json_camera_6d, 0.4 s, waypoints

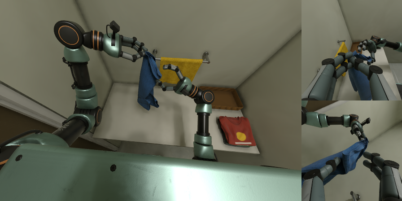R 54 -121 475, -88 -46 -9, 43 -72 -54, 55, tips 0 -37 145, 12 36 147, -12 36 146. L -33 -197 413, 90 3 43, 8 97 -23, 0, tips 0 3 144, 12 -6 147, -12 2 142. Base. Head 5 57. Camera 790, 0 -54 -84
{"right": {"position": [0.054, -0.121, 0.475], "rotation": [-0.182, 0.520, -0.835, 0.433, -0.720, -0.543], "gripper": 0.055, "thumb": [0.000, -0.037, 0.145], "index": [0.012, 0.036, 0.147], "middle": [-0.012, 0.036, 0.146]}, "left": {"position": [-0.033, -0.197, 0.413], "rotation": [0.426, -0.243, -0.872, 0.080, 0.970, -0.231], "gripper": 0.000, "thumb": [0.000, 0.003, 0.144], "index": [0.012, -0.006, 0.147], "middle": [-0.012, 0.002, 0.142]}, "base": [0.000, 0.000, 0.000], "head": [0.087, 0.995]}

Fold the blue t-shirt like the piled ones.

{"right": {"position": [0.039, -0.129, 0.473], "rotation": [-0.183, 0.518, -0.835, 0.432, -0.721, -0.542], "gripper": 0.056, "thumb": [0.000, -0.037, 0.145], "index": [0.012, 0.036, 0.147], "middle": [-0.012, 0.036, 0.147]}, "left": {"position": [-0.034, -0.198, 0.413], "rotation": [0.425, -0.243, -0.872, 0.080, 0.970, -0.231], "gripper": 0.000, "thumb": [0.000, -0.024, 0.126], "index": [0.012, 0.020, 0.133], "middle": [-0.012, 0.014, 0.135]}, "base": [0.000, 0.000, 0.000], "head": [0.088, 0.995]}
